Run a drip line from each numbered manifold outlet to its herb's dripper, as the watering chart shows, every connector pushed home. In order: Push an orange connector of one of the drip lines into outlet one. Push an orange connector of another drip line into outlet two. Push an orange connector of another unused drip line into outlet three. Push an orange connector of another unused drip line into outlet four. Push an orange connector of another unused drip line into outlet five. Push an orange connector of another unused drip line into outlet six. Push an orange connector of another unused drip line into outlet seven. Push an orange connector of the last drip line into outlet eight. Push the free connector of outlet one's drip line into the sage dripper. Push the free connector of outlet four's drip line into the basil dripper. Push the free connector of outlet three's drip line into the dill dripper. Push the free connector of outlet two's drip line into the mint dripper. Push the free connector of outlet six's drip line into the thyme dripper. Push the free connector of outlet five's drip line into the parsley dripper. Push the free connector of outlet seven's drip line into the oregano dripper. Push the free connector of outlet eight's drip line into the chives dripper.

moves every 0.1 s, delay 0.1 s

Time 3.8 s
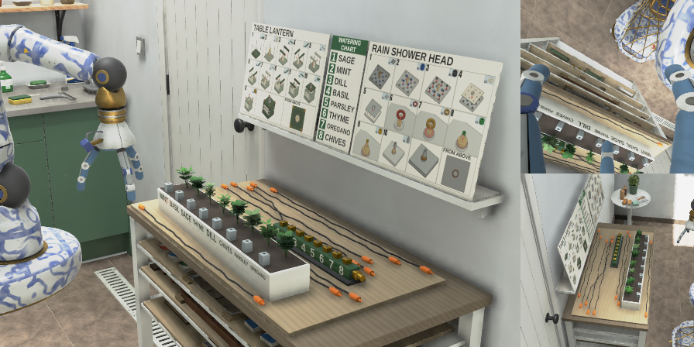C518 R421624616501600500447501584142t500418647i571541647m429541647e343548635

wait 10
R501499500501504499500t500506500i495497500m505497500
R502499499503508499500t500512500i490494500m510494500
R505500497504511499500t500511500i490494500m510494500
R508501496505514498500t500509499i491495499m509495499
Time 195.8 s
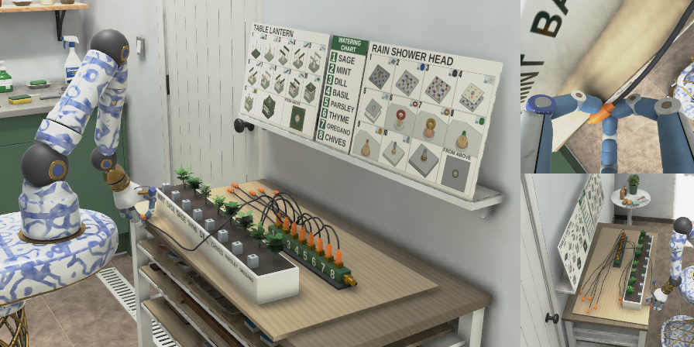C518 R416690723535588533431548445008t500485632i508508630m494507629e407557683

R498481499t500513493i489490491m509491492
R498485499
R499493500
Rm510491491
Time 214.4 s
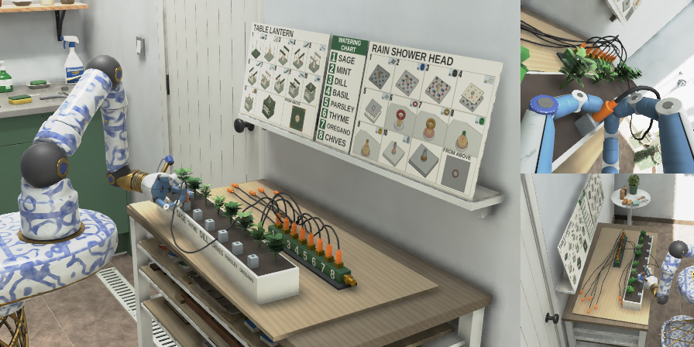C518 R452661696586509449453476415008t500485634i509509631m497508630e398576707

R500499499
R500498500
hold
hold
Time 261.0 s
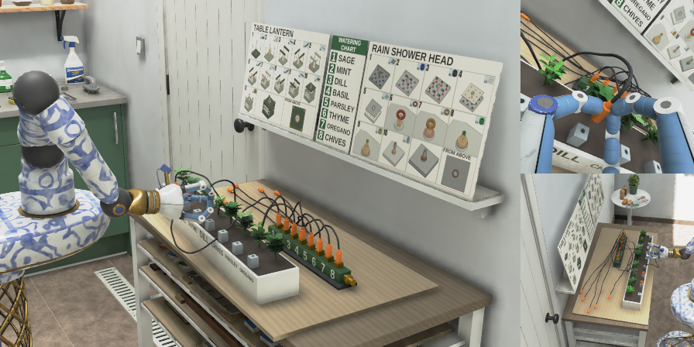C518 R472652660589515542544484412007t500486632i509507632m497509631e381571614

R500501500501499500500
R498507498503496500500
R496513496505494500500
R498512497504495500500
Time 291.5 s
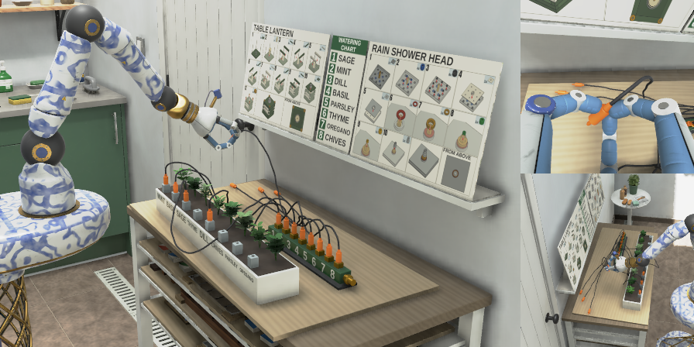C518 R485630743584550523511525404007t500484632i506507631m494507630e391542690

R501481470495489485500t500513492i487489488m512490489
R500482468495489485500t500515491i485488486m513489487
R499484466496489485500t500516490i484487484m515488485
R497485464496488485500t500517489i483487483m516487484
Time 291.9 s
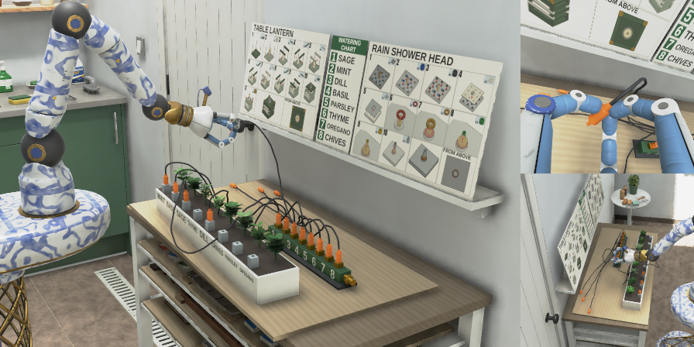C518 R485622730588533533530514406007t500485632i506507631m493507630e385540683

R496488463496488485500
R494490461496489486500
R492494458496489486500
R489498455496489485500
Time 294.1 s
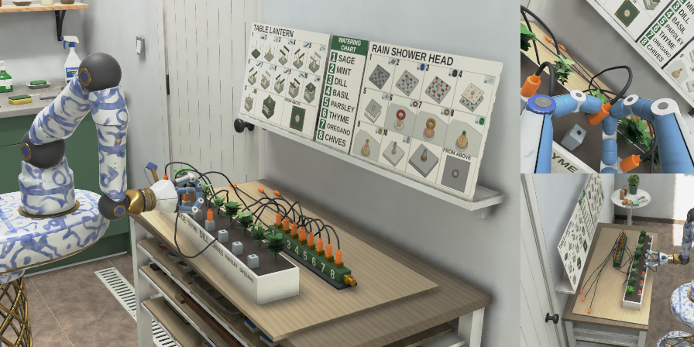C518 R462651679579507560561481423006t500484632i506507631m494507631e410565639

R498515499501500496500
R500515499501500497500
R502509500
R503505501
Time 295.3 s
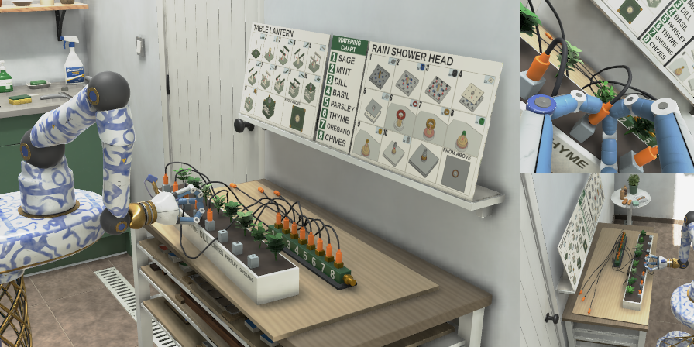C518 R463658679579503561560480422006t500485632i506507631m494507631e416575634

R500509499
R501511499
R501509499
hold
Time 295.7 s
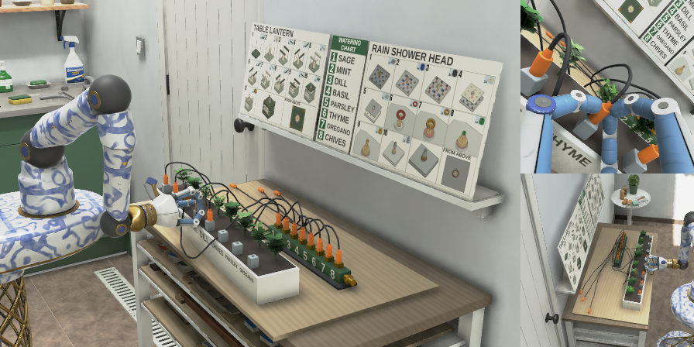C518 R462660679579502561560480422006t500485632i507507632m495507631e417577634

hold
hold
R501504499
R501500499
R501498499
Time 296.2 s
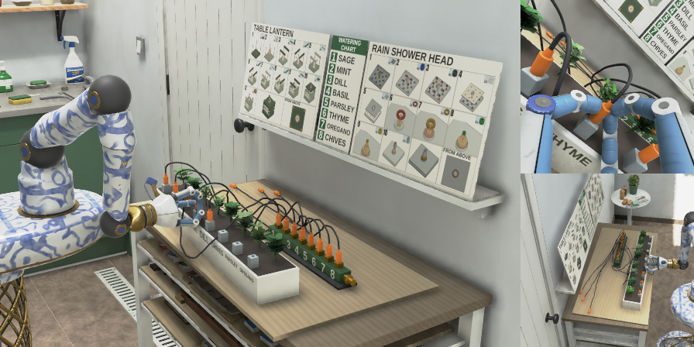C518 R462660679579503561560480422006t500485632i507507632m495507631e416577634

R501498499
R501498500
hold
hold
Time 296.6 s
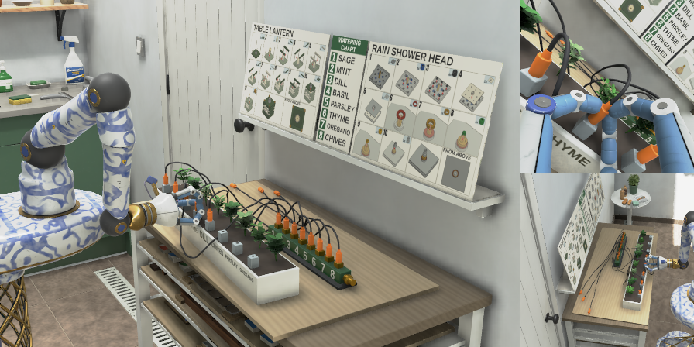C518 R463659679580503561560480422006t500484632i505506631m494506631e416576634

R501499499t500516489i485488484m514489485
R501500499t500507495i496494493m504495494
Rt500497500i509502500m491502500
Rt500493501i514505501m487505502
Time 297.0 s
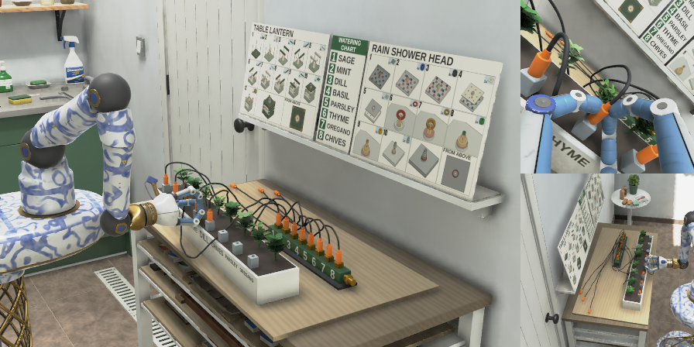C518 R463659678579503561560480422006t500484632i505506631m493506631e416576634

R500500500t500493501i516505502m486506503
Rt500495501i512505502m491504502
R499498500t500499500i504502501m497501501
R498495499i499500500
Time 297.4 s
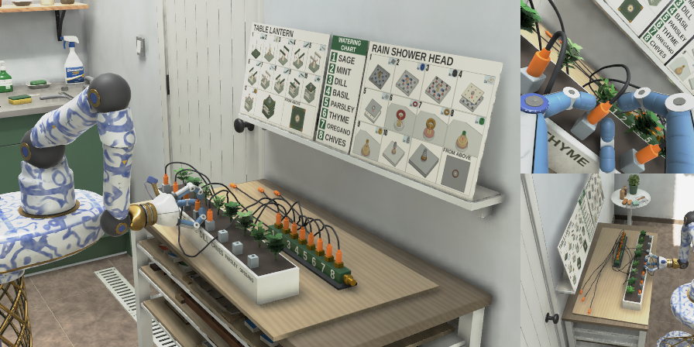C518 R463659678580503561560480422031t500476633i521511632m480512633e416576634

R494492496m501500500
R491489492
R495481490500499499500
R501471490500498497500
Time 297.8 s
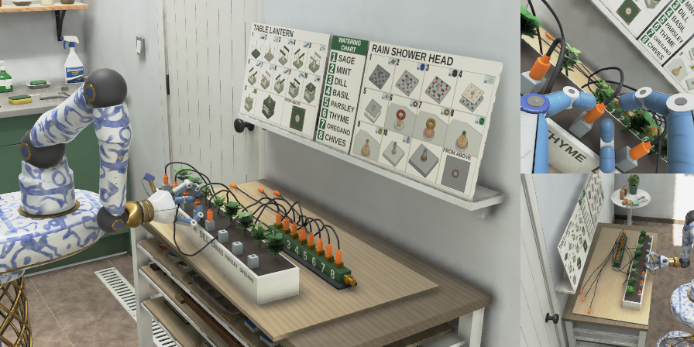C518 R461656676580503560560480422030t500477633i520511632m480512633e413573634

R507460493500498496500
R510452499501498496500
R513451511501498497500
R515454522502499498500
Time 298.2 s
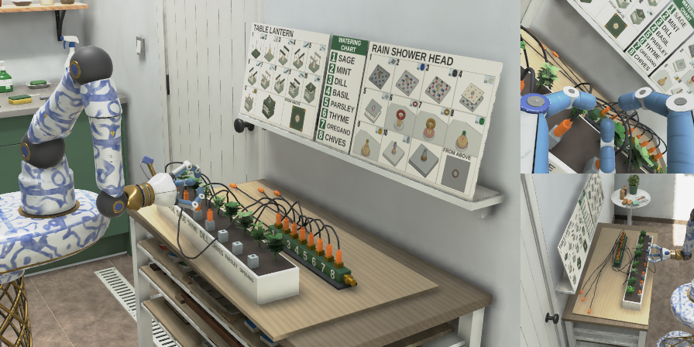C518 R463640674578500563561477424030t500477633i520511632m480512633e404559641

R516461532
R516468539502501500500
R515476545502502502500
R514483549503503503500
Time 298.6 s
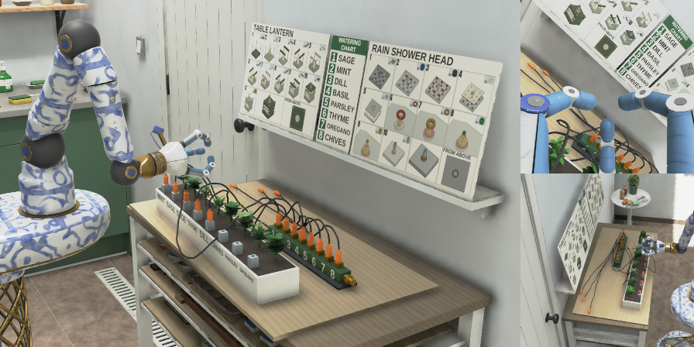C518 R469623686577498563561478424030t500477633i520511632m480512633e396547655

R513489552503504504500
R513495554503505506500
R512500554502506508500
R511504553503506509500
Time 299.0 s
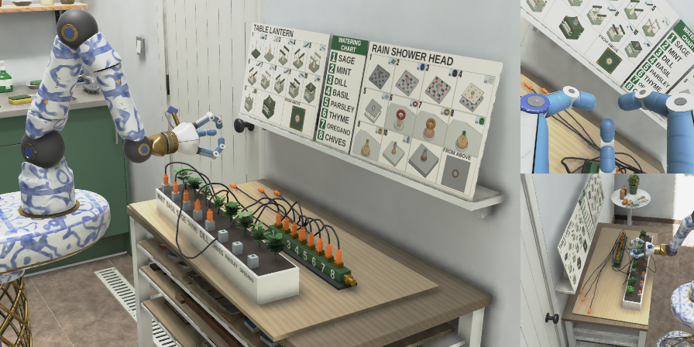C518 R476617708580499559559485420030t500477633i520511632m480512633e392543668

R510510553503507510500
R510514554503508512500
R509518553504509513500
R507521551504510514500
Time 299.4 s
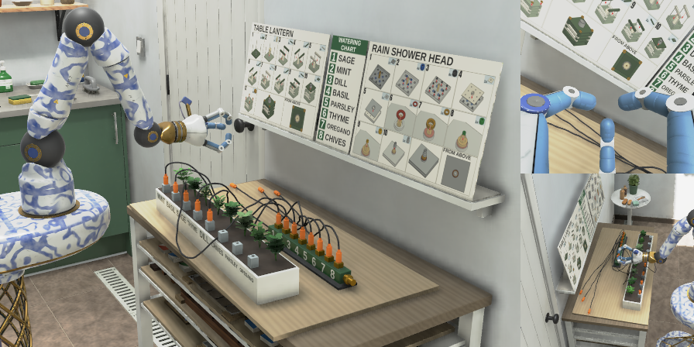C518 R481620730585508552552497415030t500477633i520511632m480512633e395543678

R506524548504510515500
R504525545504511516500
R503526540504511517500
R503526536504511517500
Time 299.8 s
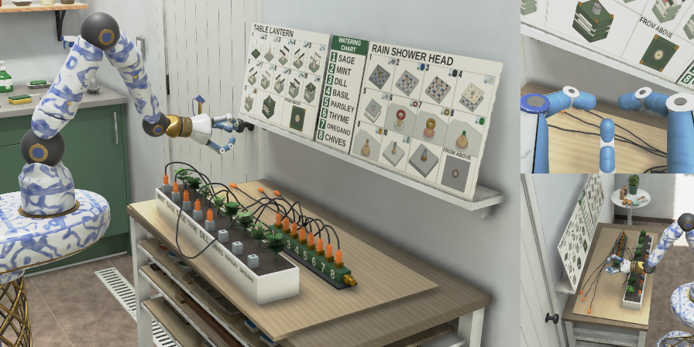C518 R484629750589523540538513408030t500477633i520511632m480512633e402547688

R502525532504511516500
R501525529504511516500
R501524526504511516500
R501523523504511516500
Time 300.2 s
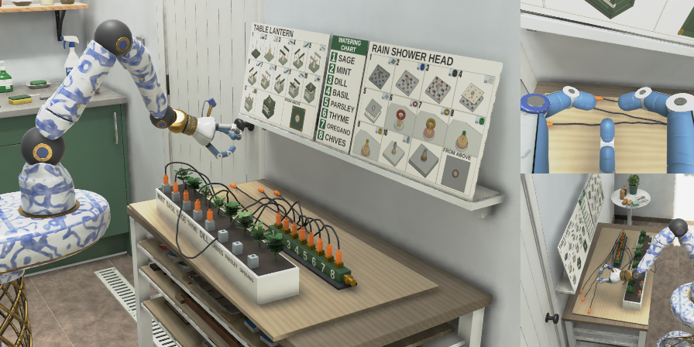C518 R485641764587541528518526405030t500477633i520511632m480512633e408553698

R500521521504511516500
R500520519504511515500e513516513
R500520518505511516500
R501521516505511516500
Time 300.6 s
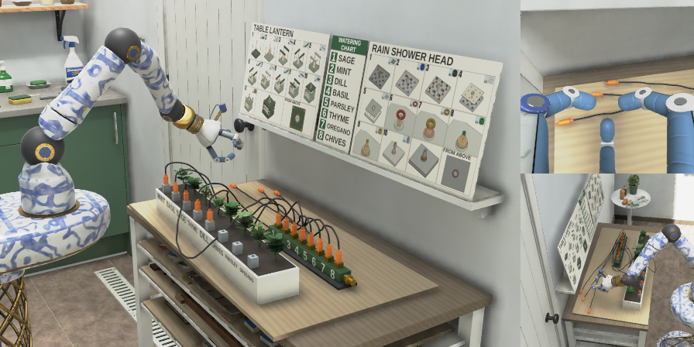C518 R485650773579559518496534406030t500477633i520511632m480512633e412559706

R501519515504511515500
R500517513504510515500
R500517512505510515500
R500516510505510515500
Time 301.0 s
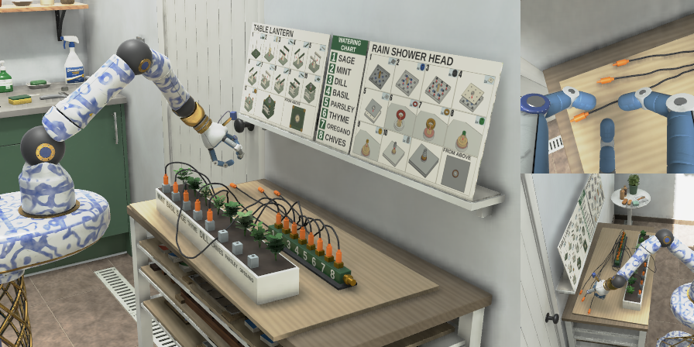C518 R485659780566574510473536411030t500477633i520511632m480512633e418567710

R500513509503509513500
R500509506502507510500
R500508505503506508500
R500508505503506508500
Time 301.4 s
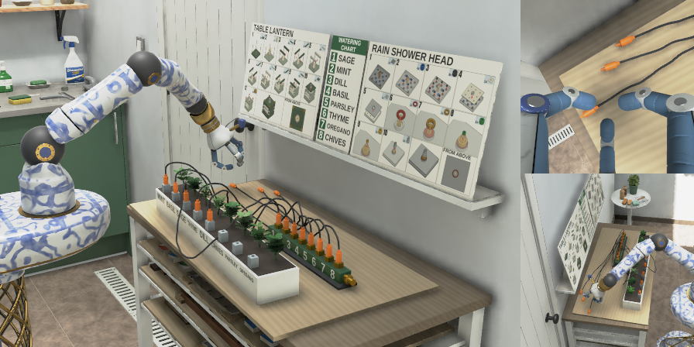C518 R485665783552585506455534417030t500477633i520511632m480512633e424575712

R501510505503508510500
R500511506503509512500
R500510506503508511500
R501508504503507509500
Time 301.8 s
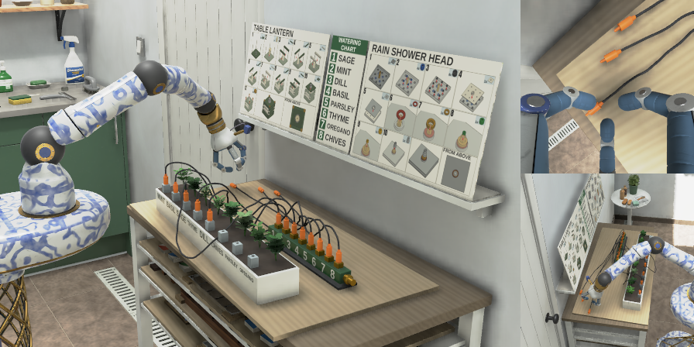C518 R484670785540592505441529425030t500477633i520511632m480512633e427582713

R501506503503506508500
R501506503503506509500
R500509504503508511500
R500511505504510513500
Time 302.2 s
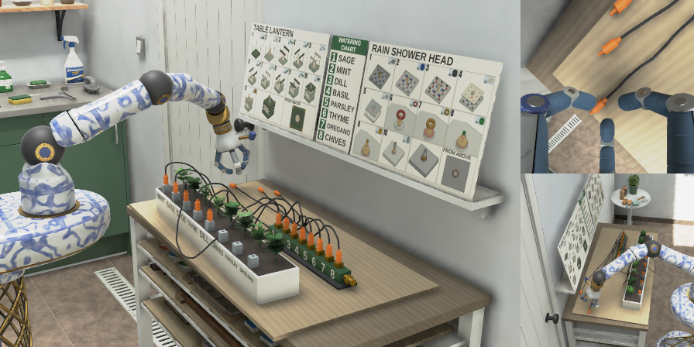C518 R484673787527596506431524432030t500477633i520511632m480512633e430589715

R501511505504511514500
R501509505504510514500
R500508504503509512500
R500506502502507509500
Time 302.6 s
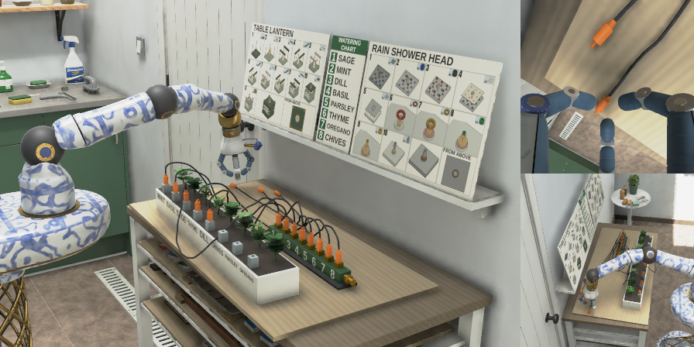C518 R484678789509599508418512444030t500477633i520511632m480512633e432600718

R500503501502504505500
R500501500501501502500
hold
R500500500
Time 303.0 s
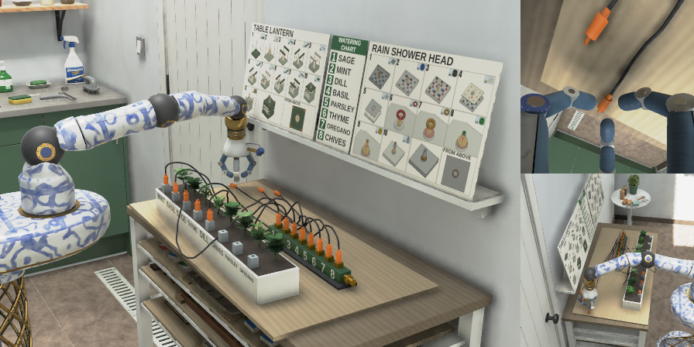C518 R484679790500599510413505450030t500477633i520511632m480512633e433606720

R499502501
R492511504501497500500
R486520507502494501500
R489520506501495501500
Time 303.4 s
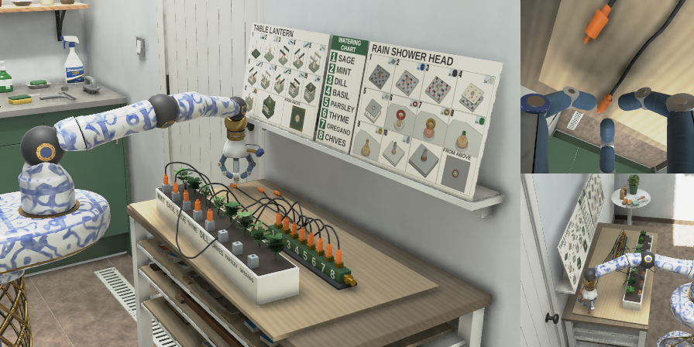C518 R482681790500599511414506449030t500477633i520511632m480512633e433606720

R496514502
R499508500
R500505500
R500503500
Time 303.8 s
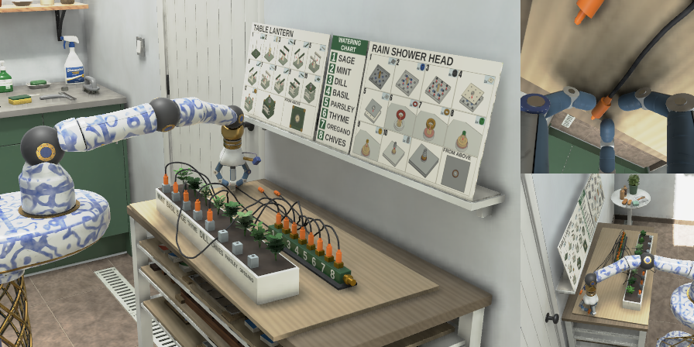C518 R479688792499599511416505445030t500477633i520511632m480512633e433609720

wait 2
Ri501500501
Rt500503500i499499501m503498500
R500500501t500505500i497498501m505497500
R500499501
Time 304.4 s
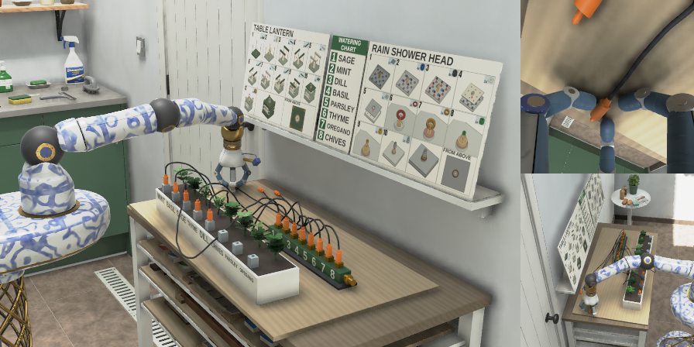C518 R479688792499599511416505445029t500478633i519511632m481511633e433609720

Rt500504500i496498501m505497500
R500500500t500504499i496498500m505497499
Rt500501500i496497500m502498500
R500501500t500498500i495497500m500500499
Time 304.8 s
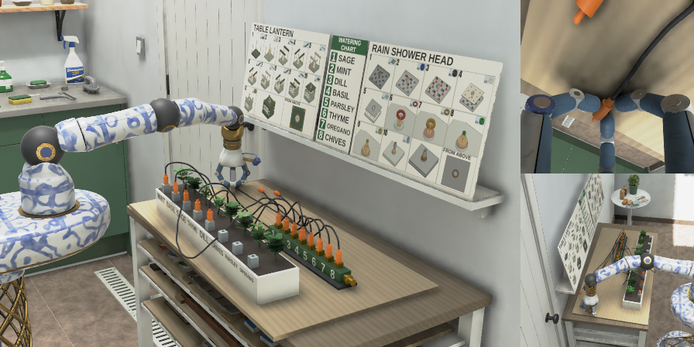C518 R479688792499599511416505445018t500483633i515509633m486508633e433609720

Ri496497500
R500502500t500501499i499500499m501499499
Rt500508496i492496494m510494494
Rt500514491i486492487m517490487
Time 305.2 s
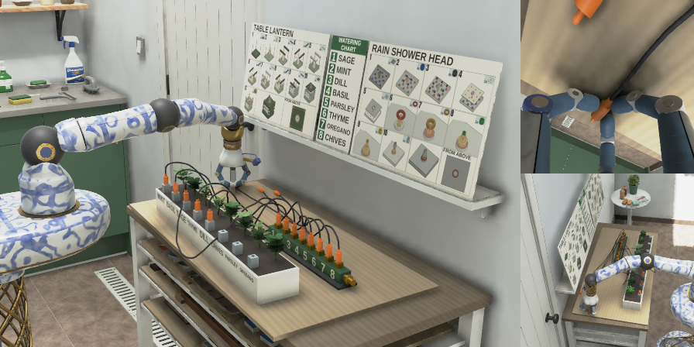C518 R479688792499599511416505445016t500481633i511507632m486508632e433609720

R500501500t500517489i482489483m519488483
R500499500t500515491i485489487m515489487
R500495500t500511494i490492492m509491492
R500490500i490491492
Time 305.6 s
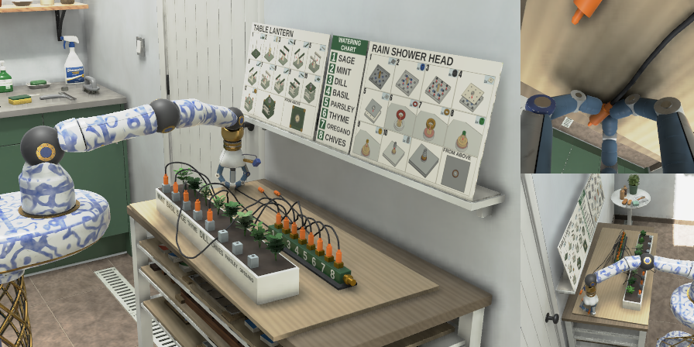C518 R479689792499599511416505445007t500485631i508507629m494507630e433609720

R500485498t500512494i489491492m510491491
R500482497i489491491
R500486497
hold
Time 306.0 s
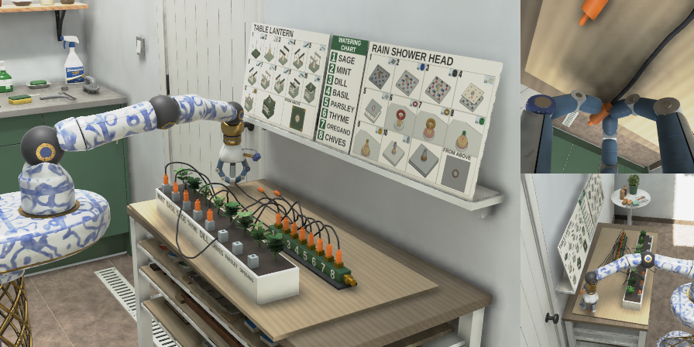C518 R480683791499599512416505445007t500485632i507507630m494507631e433606719

hold
hold
R501491496498499496500
R504482490495497491500
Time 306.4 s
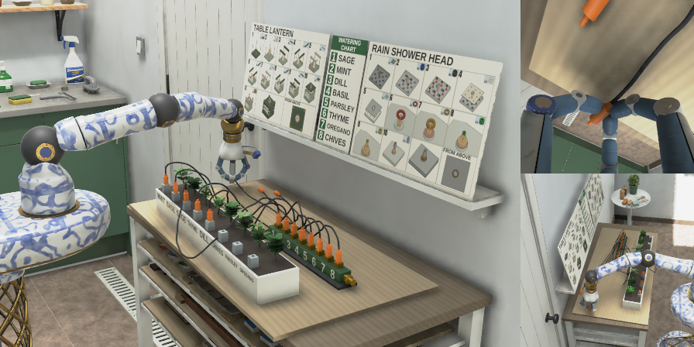C518 R479682791499599511417505445007t500485632i507507630m494507631e433605719

R507473480493496487500t500513492i488490489m512489489
R510469472492496486500
R514468466492496486500
R516470463492496487500t500515490i485489487m513488486
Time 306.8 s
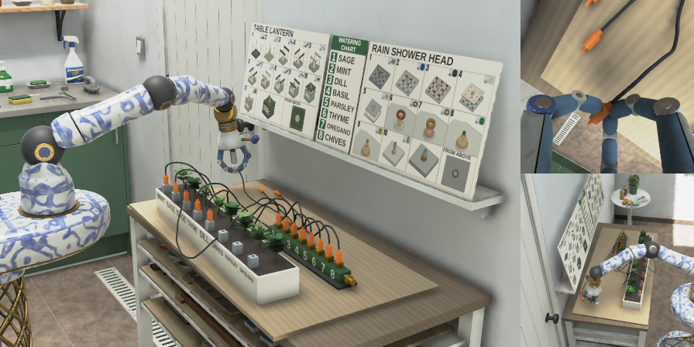C518 R484670782518598502422515440007t500485632i507507630m494507631e432592713

R517472461492497488500t500516489i484488485m515487484
R518472459492497488500t500515491i485489487m513488487
R518474457492497489500t500516489i484488485m515487484
R518475457492498489500t500515491i486489487m513488487
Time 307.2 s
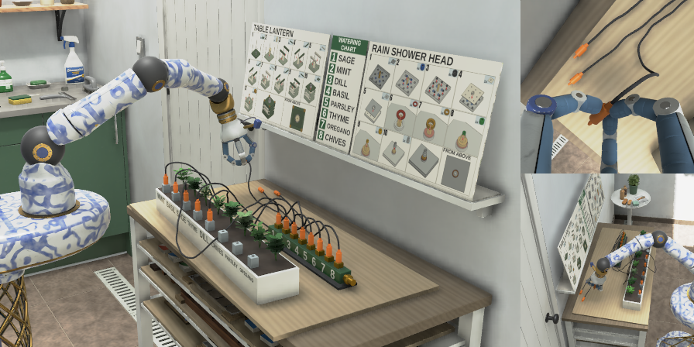C518 R491658764536593493428522434007t500485632i507507631m494507631e428577704

R519477456492498490500t500514491i486489488m513489487
R519478455492497490500t500513492i487490489m512489489
R518478455493497490500i488490490m511490490
R517479456493498491500
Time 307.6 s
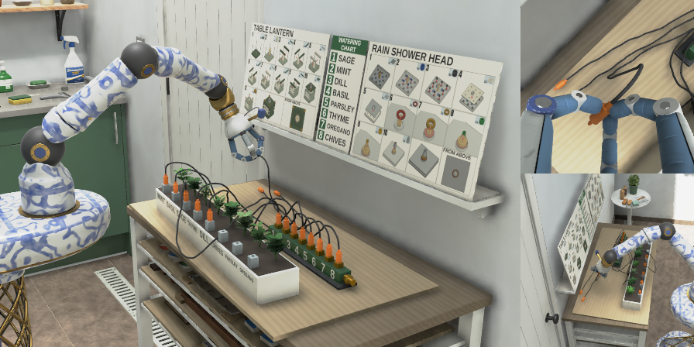C518 R500648745550585485435525428007t500485632i507507631m494507631e423567695

R517481455493498491500m511490489
R518482453493498491500
R517482453493498491500
R515482454493498491500
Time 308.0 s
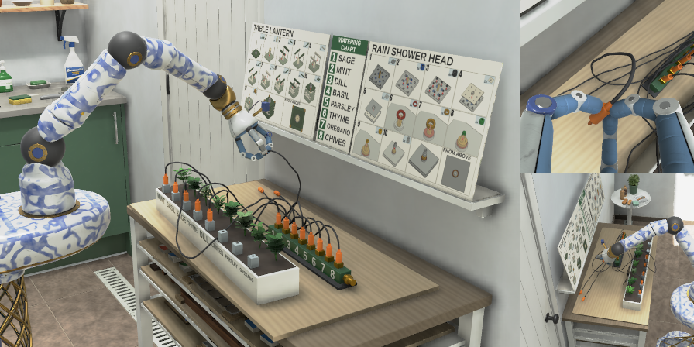C518 R508640726561576479441527424007t500485632i507507631m494507631e417559687

R514484455493498492500
R513485454493498492500
R513485452493498492500
R512486451493498491500
